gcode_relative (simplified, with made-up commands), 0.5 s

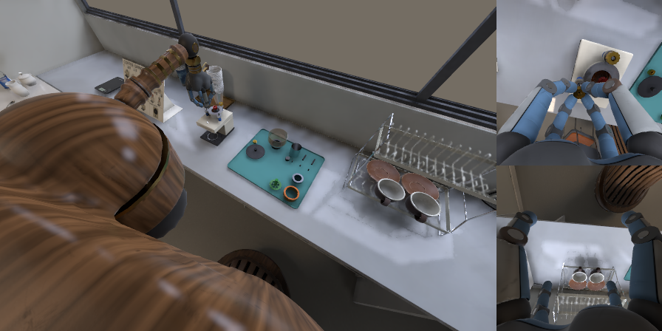R 365 -468 1303, 0 0 -100, 61 79 0, 195, tips 0 -110 179, 109 0 179, 0 109 179, -109 0 179. L 620 712 1094, 4 1 -100, 89 -45 3, 19, tips 0 19 178, 19 0 178, 0 -19 179, -19 0 178. Base. Camera 93 42 1656, 47 33 -82, 57 -82 0

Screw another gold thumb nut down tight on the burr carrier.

T2 G91 G1 X0.4 Y-1.8 Z-0.6 A0.0 B0.0 C0.0 S3.5
